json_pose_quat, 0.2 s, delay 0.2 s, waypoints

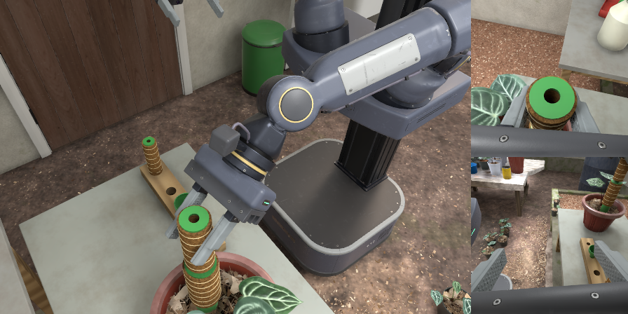R 439 -185 350, 2 92 -38, 98 5 17, 110. L 752 309 351, 79 13 -60, 16 -99 0, 43. Camera 845 557 814, -37 -54 -75, -82 57 0
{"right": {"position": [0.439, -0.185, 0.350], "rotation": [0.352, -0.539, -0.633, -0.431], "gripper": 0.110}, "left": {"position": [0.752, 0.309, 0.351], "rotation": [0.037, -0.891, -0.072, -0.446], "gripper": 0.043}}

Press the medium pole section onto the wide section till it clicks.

{"right": {"position": [0.438, -0.186, 0.350], "rotation": [0.352, -0.538, -0.633, -0.431]}, "left": {"position": [0.752, 0.309, 0.341], "rotation": [0.038, -0.890, -0.066, -0.449], "gripper": 0.033}}
